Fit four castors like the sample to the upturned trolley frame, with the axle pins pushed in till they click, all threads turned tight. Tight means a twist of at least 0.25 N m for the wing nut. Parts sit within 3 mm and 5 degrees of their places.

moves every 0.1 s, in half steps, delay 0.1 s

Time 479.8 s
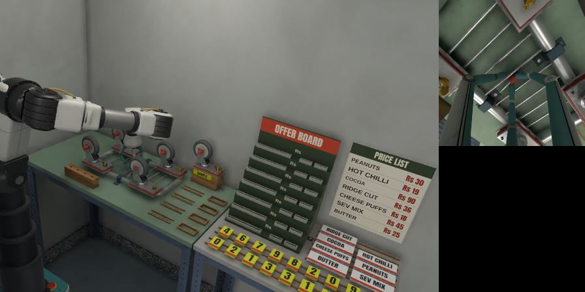C527 R425740636501600506599500486021t500481699i513507698m486508699e462639556

R502458497
R498452499t500504499i494497498m508495497e508470499
R496456499e508474496
R497470500i493497498
hold
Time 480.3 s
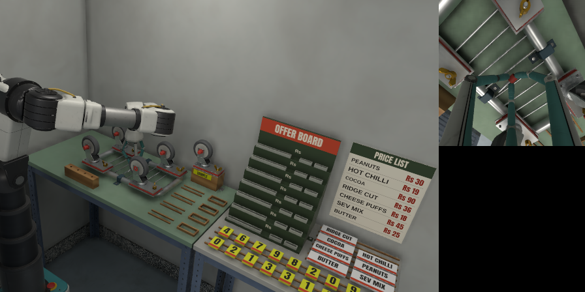C527 R426732635501600506599500487016t500488697i514505698m486506698e464635555

hold
hold
hold
R496464499
R493432492500494500500
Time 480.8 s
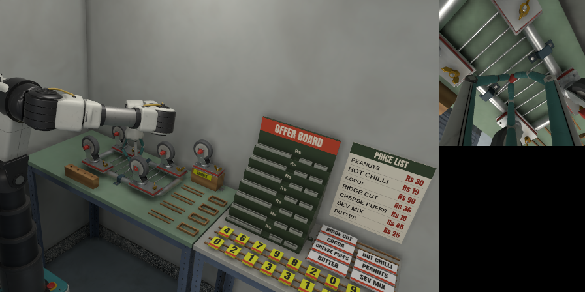C527 R426731635501600506599500487015t500488697i514505698m486506698e464634555

R473408463500468500500
R447412425500436503500
R421436390502404504500
R410464372501388506500
R406502366504382505500
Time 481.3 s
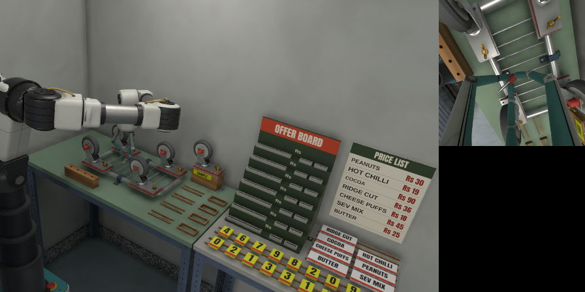C527 R417715623497600507597501526015t500488697i514505698m486506698e469627548

R412536376504390505500e518516451
R434584408504418505500e506538469
R459620445502452504500e495556486
R480626477500478503500e490560497
R492608491
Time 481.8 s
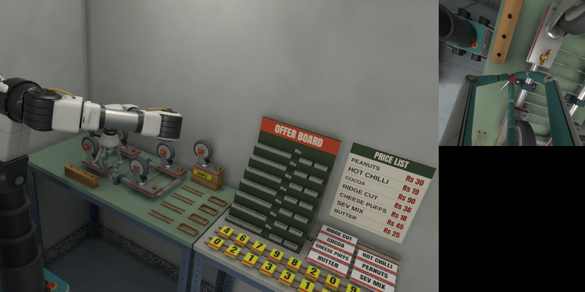C527 R402729603491599506563502578015t500488697i514505698m486506698e472632540

R495566496
R497532498
hold
hold
hold
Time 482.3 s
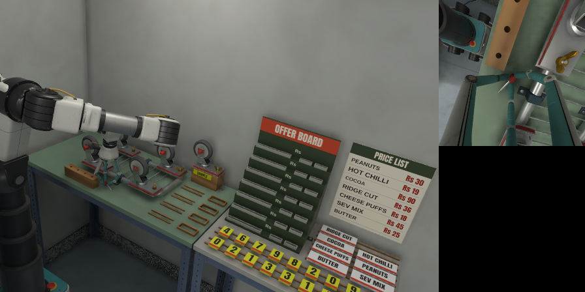C527 R402741602490599505561502579015t500488697i514505698m486506698e470639541

Ri496500499m504499499
Ri499500500m500500501
Rt500499500i501500500m499501500
Rt500498500i501501500m499501500
Rt500497500i502501500m498501499
hold
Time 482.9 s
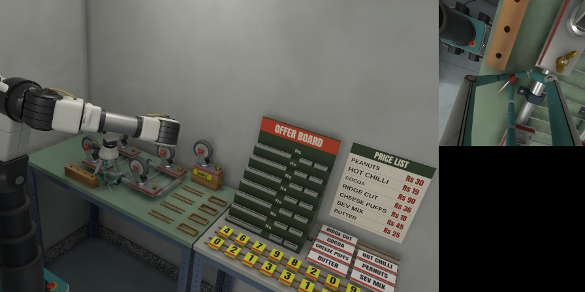C527 R402741602490599505561502579019t500486697i516506698m485507698e470639541

Rt500498500i501501500
Rt500496501i501503500m498502501
Rt500496502i502504501m498503502
Rt500496502
hold
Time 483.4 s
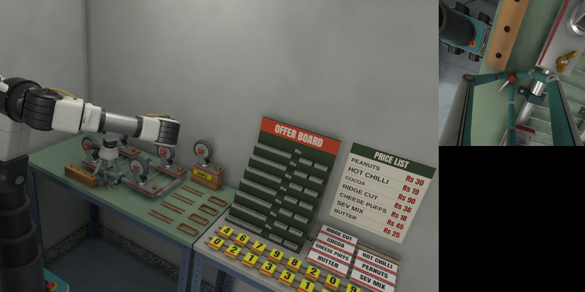C527 R402741602490599505561502579028t500480699i518509699m482510699e470639541

Rm500501500
Rt500499500
Ri500501500
R497492500
R497464500
R497436500498508499500
R497424500496542499500
R494434501490582500500
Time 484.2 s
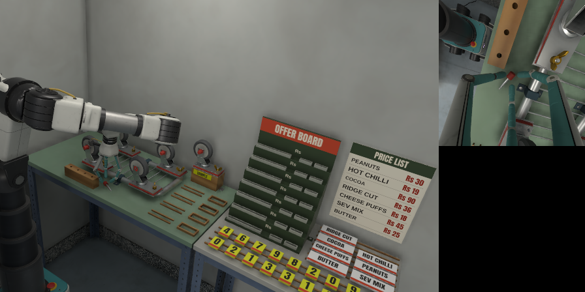C527 R402735602490599506564502577030t500478699i518511699m481511700e470637540

R496460502488612499500
R496482502487626497500e494508511
R496500502487630497500e492512514
R496508502488632496500
R496514502491632495500
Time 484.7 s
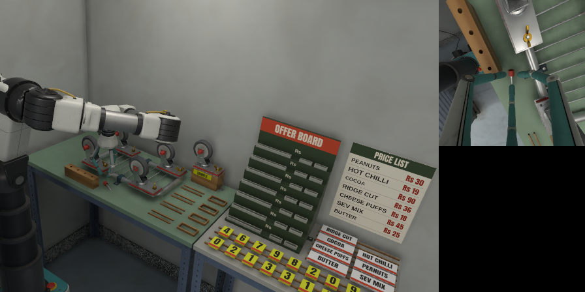C527 R402729602495600503600505505030t500478699i518511699m481511700e470636542

R494518501492630494500
R494524501495618494500
R496528502496598495500
R497522500498564496500
hold
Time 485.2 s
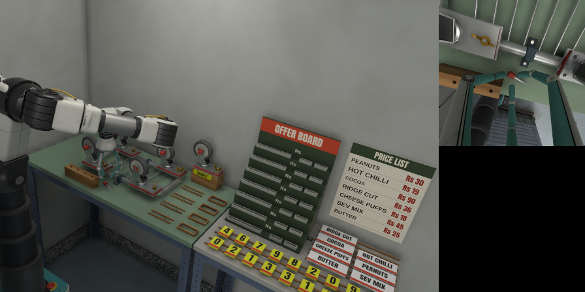C527 R402734603499600500570500428030t500478699i518511699m481511700e467642545

hold
hold
hold
R494506498500492500500
R491514495500484500500
R491524495
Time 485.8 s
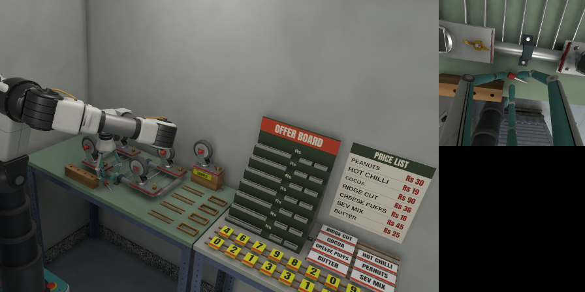C527 R402735603500600500564500423030t500478699i518511699m481511700e466643545

R494530498
R497530498
R498524499501498498500
R498514499
hold
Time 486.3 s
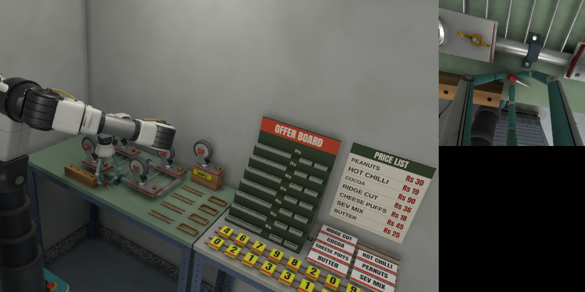C527 R401741602500600500569500427030t500478699i518511699m481511700e465646546

R497500500500500500500
Rt500502500i499499500m502498500
Rt500505500i497498500m504497500
Rm504498500
Rt500505500i497498500m505498500
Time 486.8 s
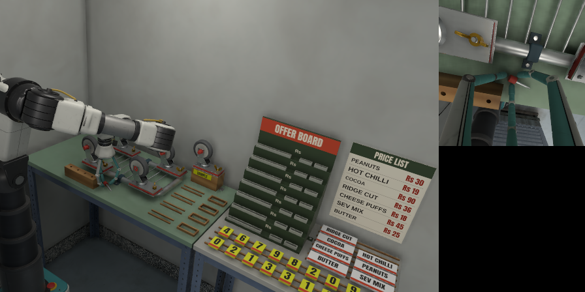C527 R401742602500600500569500428026t500481699i517510699m483509700e465646546

Rt500505500i497498500m504498500
Ri497498500
Rt500501499m504498498
Rt500505498i492496497m509495496
Rt500509497i487493495m513493495
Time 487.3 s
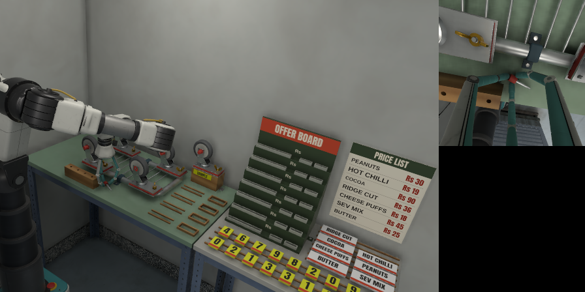C527 R401742602500600500569500428018t500486699i515508700m487507700e465646546

Rt500509497i486493495m513493496
Rm513494495
hold
hold
R514482485501468498500i486493495
